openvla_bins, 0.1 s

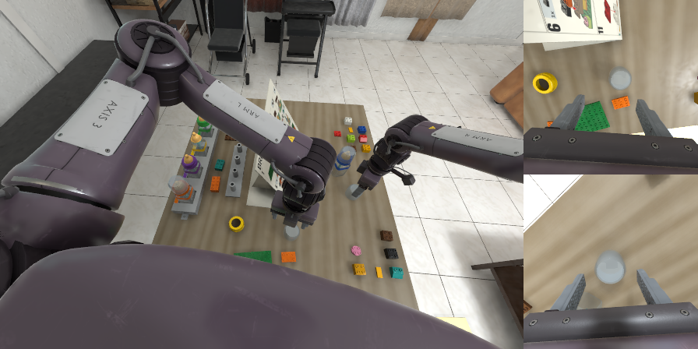R 364 41 722, -1 52 86, -60 68 -42, 76. L 81 133 575, -1 52 85, 94 29 -17, 76. Base. Head 14 57. Camera 715, 0 -52 -86

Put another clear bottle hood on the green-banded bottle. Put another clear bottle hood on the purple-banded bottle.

128 128 128 128 128 128 177 133 138 143 128 128 128 177 128 128 128 128 128
